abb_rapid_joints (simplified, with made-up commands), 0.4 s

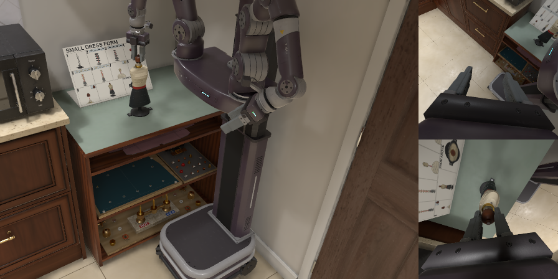R joints 75 17 26 119 0 19 -109, 137 -474 1096, 0 1 -100, -56 83 1, 29. L joints 70 -1 33 114 -141 -69 -151, 251 332 1234, 42 -58 -70, -82 -58 -1, 69. Torso joints 895. Base. Camera 941 1085 1884, -52 -63 -58, -80 59 7
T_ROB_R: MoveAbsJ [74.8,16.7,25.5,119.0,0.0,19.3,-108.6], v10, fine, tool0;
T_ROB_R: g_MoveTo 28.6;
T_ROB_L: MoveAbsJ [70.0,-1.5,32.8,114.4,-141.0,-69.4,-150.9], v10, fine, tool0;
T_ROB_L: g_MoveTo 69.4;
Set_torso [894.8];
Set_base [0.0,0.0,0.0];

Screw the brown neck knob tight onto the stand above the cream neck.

T_ROB_R: MoveAbsJ [74.8,16.7,25.8,118.5,0.0,19.5,-58.2], v10, fine, tool0;
T_ROB_R: g_MoveTo 0.0;
T_ROB_L: MoveAbsJ [69.9,-1.6,32.7,114.5,-140.9,-69.3,-150.9], v10, fine, tool0;
Set_base [-0.2,0.0,0.0];
